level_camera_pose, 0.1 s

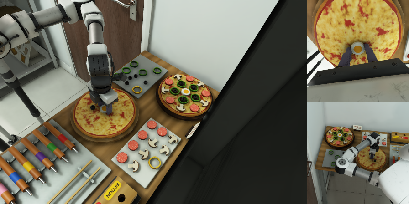R -125 630 444, -1 100 0, 75 1 -66, 41. Base. Camera 674, 9 79 61, 99 -11 0
R469657361499600500575501434041 B500500500

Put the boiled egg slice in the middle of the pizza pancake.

R469658361499600500575501434049
